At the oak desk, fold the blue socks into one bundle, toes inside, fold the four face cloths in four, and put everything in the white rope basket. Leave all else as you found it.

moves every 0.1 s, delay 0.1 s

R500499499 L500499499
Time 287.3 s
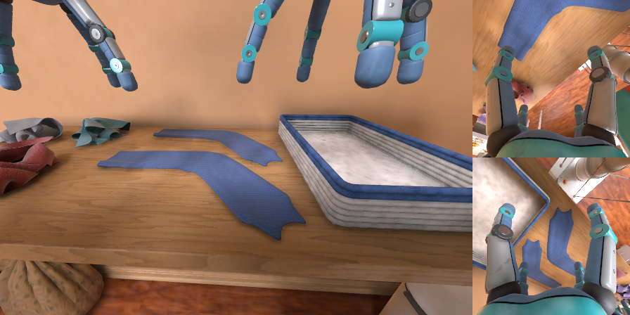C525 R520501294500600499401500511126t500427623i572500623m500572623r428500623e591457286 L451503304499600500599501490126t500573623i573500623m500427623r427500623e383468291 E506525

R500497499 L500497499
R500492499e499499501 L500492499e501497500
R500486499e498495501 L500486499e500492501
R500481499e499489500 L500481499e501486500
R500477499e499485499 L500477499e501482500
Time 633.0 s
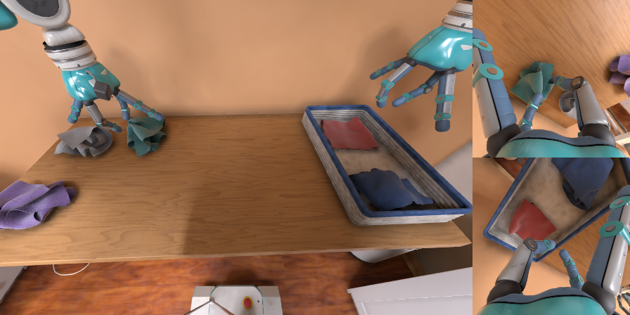C548 R583549329491600500400491497016t500499619i598500606m500528623r403500607e627483269 L430561328501600500500500400030t500513623i598500607m500470623r401500606e383504273 E500548

L500499499
hold
Lt500509500
Lt500516500
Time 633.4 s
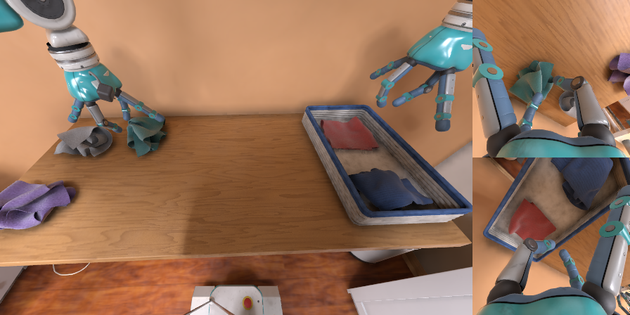C548 R583549329491600500400491497016t500499619i598500606m500528623r403500607e627483269 L430561329500600500500500400031t500514623i598500607m500470623r401500606e384504273 E500548

hold
hold
hold
hold
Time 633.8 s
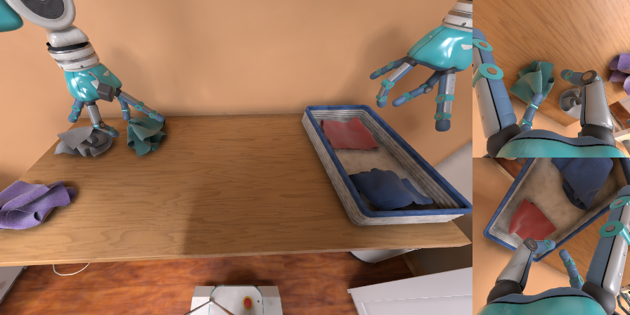C548 R583549329491600500400491497016t500499619i598500606m500528623r403500607e627483269 L430561329500600500500500400046t500529623i598500607m500470623r401500606e384504273 E500548

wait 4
L500502501500503500500
L500505504500506500500
L501508507500509500500
L501511508500511500500e509505503
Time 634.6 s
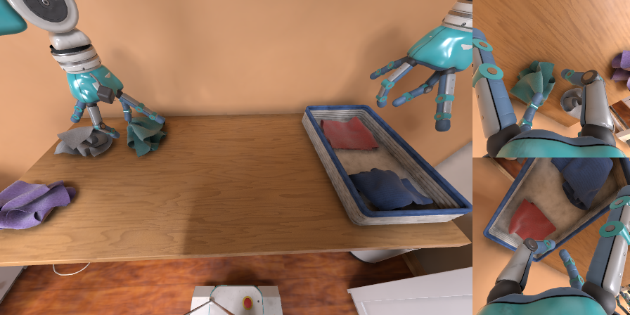C548 R583549329491600500400491497016t500499619i598500606m500528623r403500607e627483269 L430562330500600500496500400046t500529623i598500607m500470623r401500606e385504274 E500548

L500513509500513500500
L500515510501515500500
L500516510501515500500
L501517509500513500500
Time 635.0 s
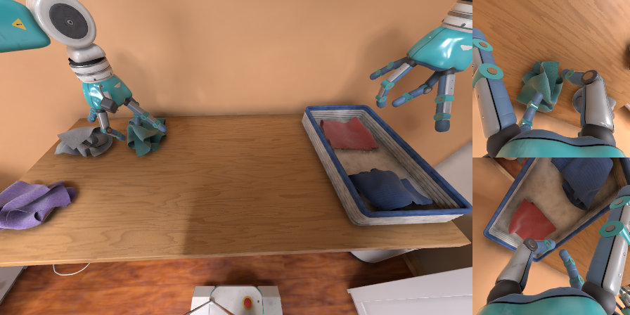C548 R583549329491600500400491497016t500499619i598500606m500528623r403500607e627483269 L430569334500600500477500403046t500529623i598500607m500470623r401500606e389506276 E500548

L501518508500511500500
L501518506501510500500
L501516503501506500500
L501514500
